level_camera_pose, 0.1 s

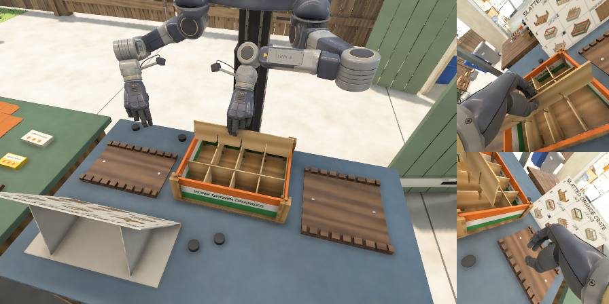R -281 576 694, 0 100 0, 27 0 -96, 17, tips 15 31 124, 23 63 125, 7 63 125, -10 40 66, -21 39 59. L 25 556 620, -2 100 -5, 23 5 97, 0, tips 15 -40 124, 23 -53 125, 6 -54 125, -10 -43 56, -22 -42 51. Base. Camera 749, 1 73 69, 100 -1 0
R430644423500600500527500404017t500500500i500500500m500500500r500500500l500500500 L506639405498600495523505597000t500500500i500500500m500500500r500500500l500500500 B500500500

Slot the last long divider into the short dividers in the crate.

R430644424500600500527500404017t500499500r500500499 L506641405499600495523505597000t503483493i499509496m499509495l501501501
